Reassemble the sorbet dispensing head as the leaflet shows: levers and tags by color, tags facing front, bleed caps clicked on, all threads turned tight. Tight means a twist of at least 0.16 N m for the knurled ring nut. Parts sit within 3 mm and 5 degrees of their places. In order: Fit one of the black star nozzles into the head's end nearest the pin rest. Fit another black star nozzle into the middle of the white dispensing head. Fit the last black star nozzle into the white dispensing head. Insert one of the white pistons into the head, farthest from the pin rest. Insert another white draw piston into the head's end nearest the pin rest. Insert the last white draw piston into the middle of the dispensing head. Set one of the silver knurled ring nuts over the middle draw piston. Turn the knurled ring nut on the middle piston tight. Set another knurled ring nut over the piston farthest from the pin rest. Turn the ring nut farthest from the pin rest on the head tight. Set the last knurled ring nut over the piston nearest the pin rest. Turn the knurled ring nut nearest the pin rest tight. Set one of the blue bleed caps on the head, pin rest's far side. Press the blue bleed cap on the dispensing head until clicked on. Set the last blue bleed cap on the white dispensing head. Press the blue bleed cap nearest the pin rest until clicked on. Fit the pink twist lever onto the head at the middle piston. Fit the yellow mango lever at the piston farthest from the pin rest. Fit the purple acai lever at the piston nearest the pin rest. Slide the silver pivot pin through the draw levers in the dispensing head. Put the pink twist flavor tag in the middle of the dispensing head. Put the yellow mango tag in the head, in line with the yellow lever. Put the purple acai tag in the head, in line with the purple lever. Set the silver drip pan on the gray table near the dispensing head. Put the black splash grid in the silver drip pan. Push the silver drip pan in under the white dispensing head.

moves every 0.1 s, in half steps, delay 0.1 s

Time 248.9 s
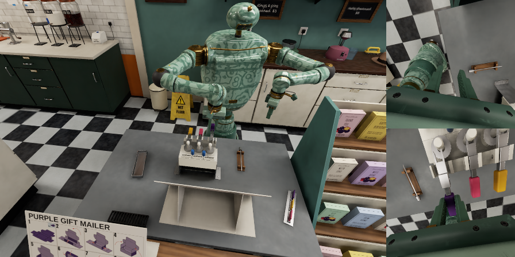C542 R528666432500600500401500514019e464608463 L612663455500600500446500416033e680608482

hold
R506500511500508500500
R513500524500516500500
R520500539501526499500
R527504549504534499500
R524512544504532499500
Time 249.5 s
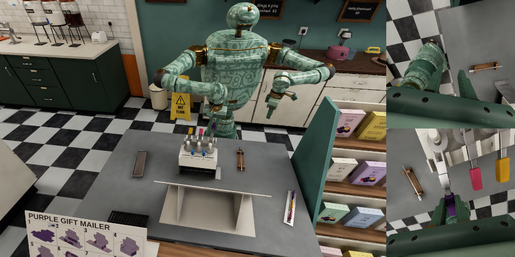C542 R531666437501600500403501525019e464609463 L612663455500600500446500416033e680608482

R519516530503522500500
R510518513503512500500
R503516503
R499508493
R499502487
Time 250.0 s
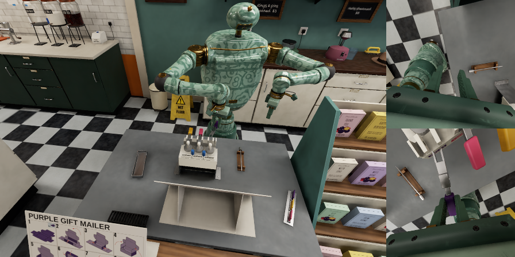C542 R535670443501600503409500542019e466614463 L612663455500600500446500416033e680608482

R504498490
R507498496497498500500
R494498500497484500500
R479498504500468500500
R469498503500460500500
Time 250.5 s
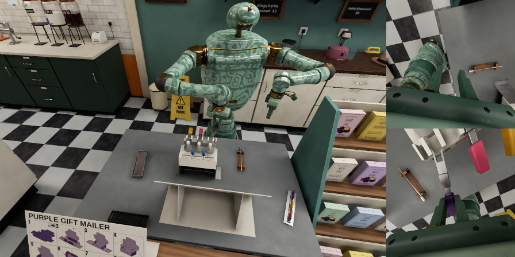C542 R535671441501600502408500538019e466613462 L612663455500600500446500416033e680608482

R467500499500462500500
R479500499500476500500
hold
R499498501
hold
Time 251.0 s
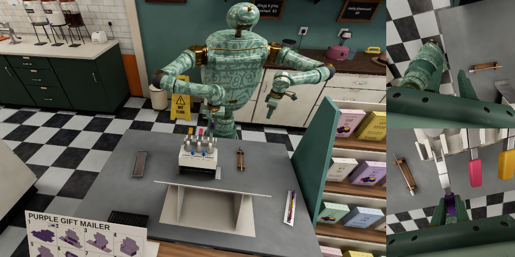C542 R529671441501600502401501514019e462611465 L612663455500600500446500416033e680608482

R500498500
R499498493
R497498483
R494498472
R493500465
R493504468
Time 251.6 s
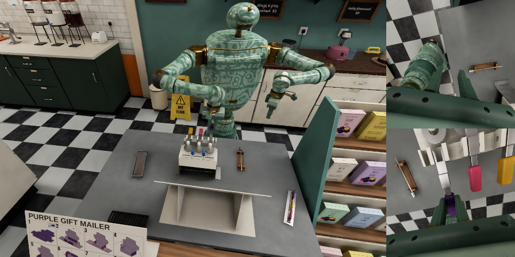C542 R528671438501600503401500514019e462611465 L612663455500600500446500416033e680608482

R496508476
R498506484
R499502487
R497500486
R497500483
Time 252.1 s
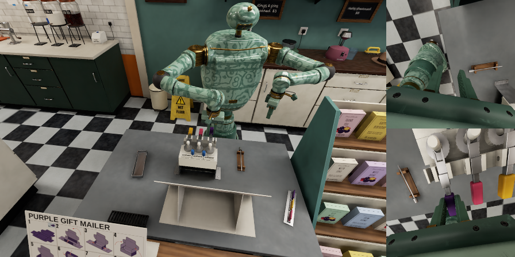C542 R527672431501600503401500514019e464611464 L612663455500600500446500416033e680608482

R497500486
R500498492
R500498497
hold
hold
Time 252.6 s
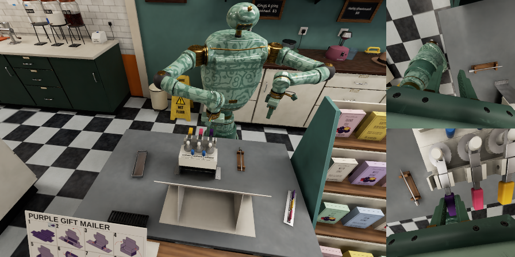C542 R527672428501600502401500514019e465611463 L612663455500600500446500416033e680608482

R499500499
R500500497 L501500501
L517500503
R500498500500500500514 L535500504
L559500508
R501496501 L578502509
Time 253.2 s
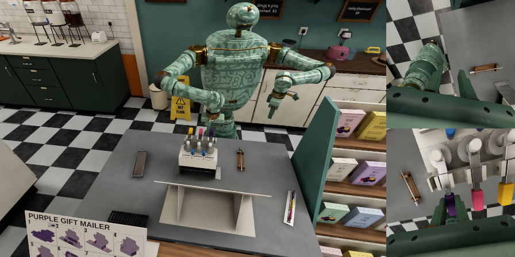C542 R526672428501600502401500514021e465611463 L616663456500600500446500416033e683608484

R506486503 L591504511
R510474504 L593504511
R530466510 L591502511499500499500
R552466512500500500503 L585502511
R572486518 L568502508
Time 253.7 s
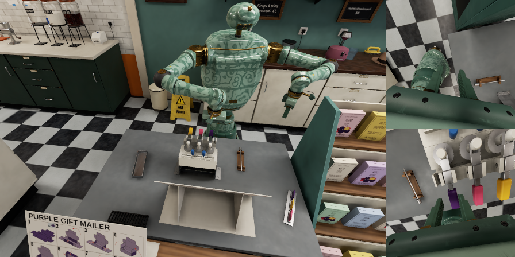C542 R529668429501600502401501514033e466609462 L639664458500600500446500416033e697609502

R584510521499502501505 L547502504
R581538521 L523500503
R575556518499500499503
R572566518499500499500
R572568518
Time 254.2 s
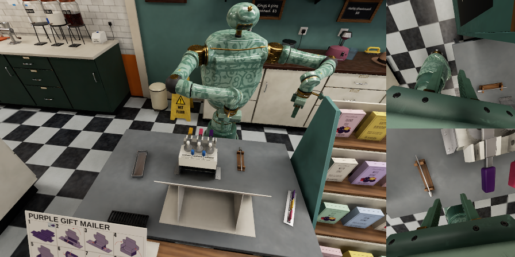C542 R550673433500600502401500515043e482613454 L650664460500600500446500416033e701608511

R572572518497502500500
R571572517
R568568517
R565566517
R551552514
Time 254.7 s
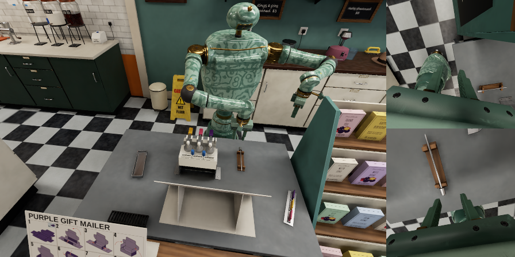C542 R569692437500600501401499516043e500625453 L650664460500600500446500416033e701608511

R534536508
R516518504
R504504501499500499500
hold
R500500500
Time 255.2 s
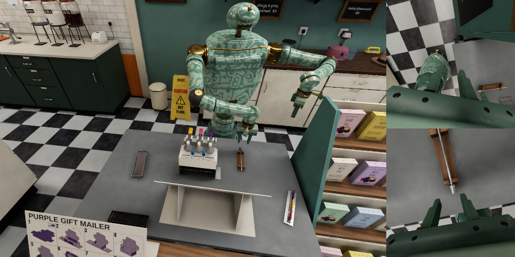C542 R577700440500600500401500516043e509631454 L650664460500600500446500416033e701608511

R500502500
R496512499
R491524497
R490536496
R490546496
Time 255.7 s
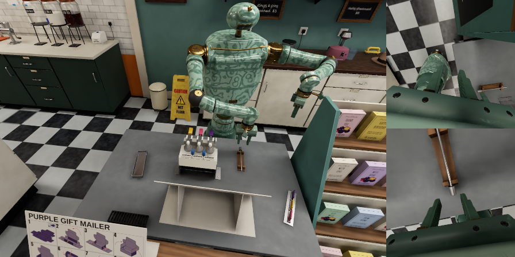C542 R576703439500600500401500516043e508632455 L650664460500600500446500416033e701608511

R493548499
R497542500
R500530500
R500520500
R500510500
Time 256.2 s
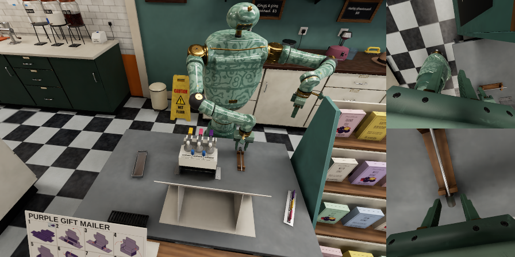C542 R575714438500600500401500516043e509638458 L650664460500600500446500416033e701608511

hold
hold
R499498501
R497498503 L499500507
L496500538
R499498501497500500467 L493500575
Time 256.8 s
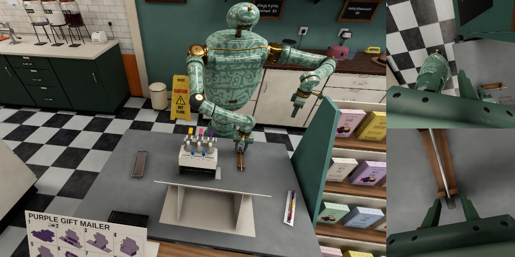C542 R575715439500600500401500516043e509639458 L650664460500600500446500416033e701608511

L492498593
R500496503500500500500 L492498591
R500492500 L493500558
R500484500
R500468500
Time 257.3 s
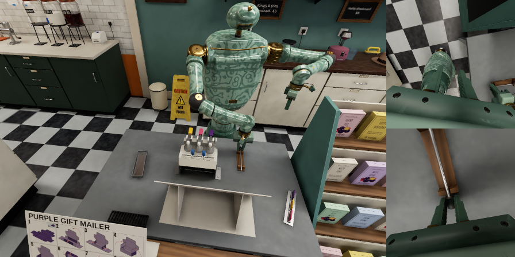C542 R575715439500600500401500516017e509638458 L648664480500600499446499416033e705607524

R500450500
R499432501
R499422501
R500418500
R500418500
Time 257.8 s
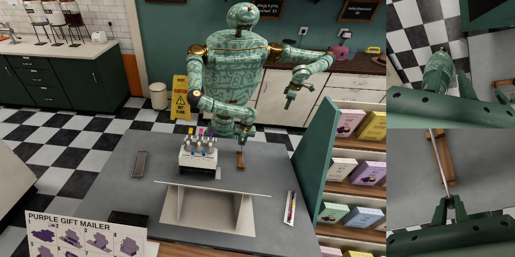C542 R575700439500600499401500516017e506631454 L648664480500600500446500416033e705607524

R500418500
R500418500
R499418501
R499418501
R499420501
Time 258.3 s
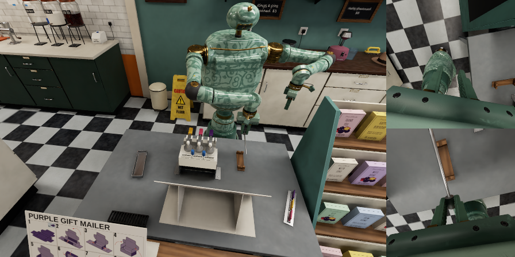C542 R575678439500600499401501516017e504618451 L648664480500600500446500416033e705607524

R499424501
R500440500
R500458500
R500478500
hold
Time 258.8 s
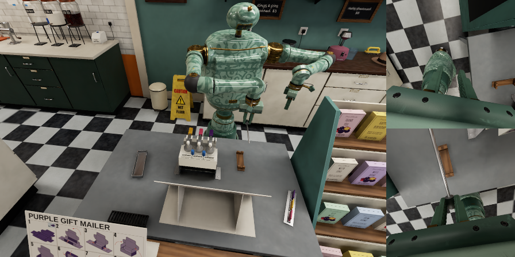C542 R575661439500600500401501516017e504607449 L648664480500600500446500416033e705607524

hold
hold
hold
B500499499
B503493493
B509481482
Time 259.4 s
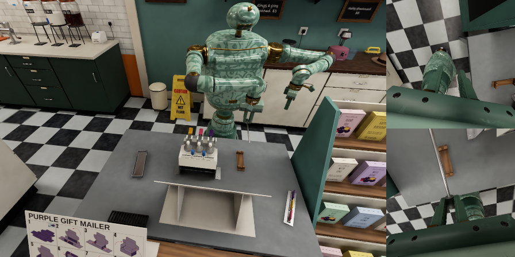C542 R574660439500600500401500516017e504606449 L647664479500600500446500416033e705607524

B514468470
B518457460
B521450454
B522448451
R500498503 B521450453
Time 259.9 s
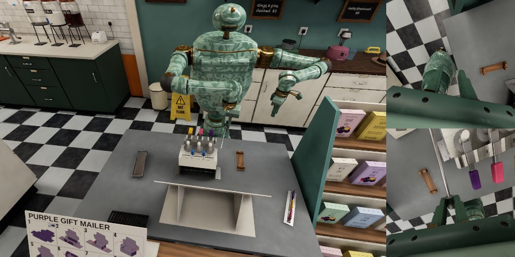C542 R540660428500600500404500529017e476606448 L617664459500600500435500424033e684607499

B518456459
B514466468
B509479479
B504491491
hold
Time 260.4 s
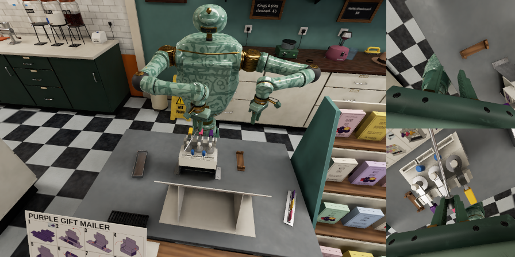C542 R507660423501600500409501541017e443606451 L588664444500600500426500432033e656607473

hold
hold
hold
hold
hold
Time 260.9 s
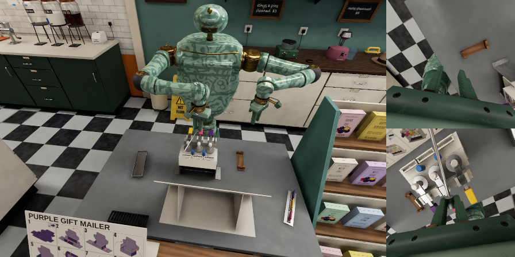C542 R508660423500600500409501541017e443606451 L589664444500600500426500432033e656607472

R499498501500498500500 L499500501501498501500
R484500502500488500500 L482500499506490506500
R467500502500474500500 L460500495510482513506
R446500503500454500500 L433500491517468523500
R429502506500438500500 L412500486524456532510
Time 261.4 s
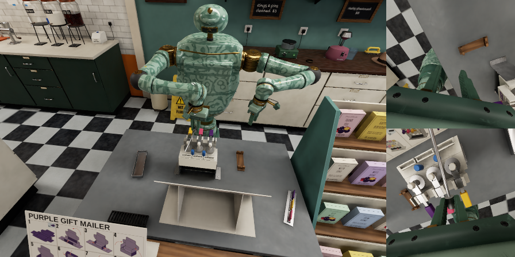C542 R504660423500600500404500527017e440606452 L584664443493600505434499425039e654608470

R419502508500430500500 L399498482524450538500
R417502508500428500500 L395498481521448541509
R418502506500428500500 L394496479519448544500
R418502506500428500500 L395496475513448547500
R418502506501426501500 L398494472507448547500
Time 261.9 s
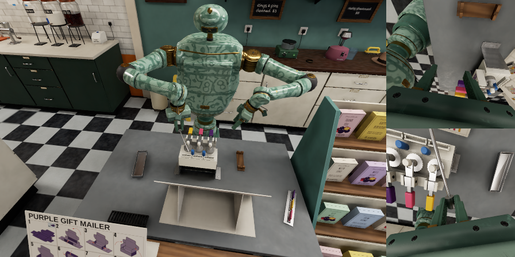C542 R482661425501600500407501463017e423601461 L556664438454588512474500403058e648613461

R417502508501426501500 L405494474505452544500
R418500506499426501500 L425494479503462537500
R418502506500428500500 L448494485500472528503
R419504508500428500500 L473496493499484516500
R424508506500432500500
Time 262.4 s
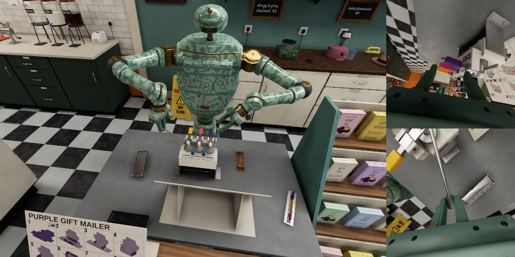C542 R460662427500600500451501413017e409597473 L537663432428569494509501400061e645622460

R439518505500446500500
R458528503500462500500
R479526502499480501500
R493520501
hold
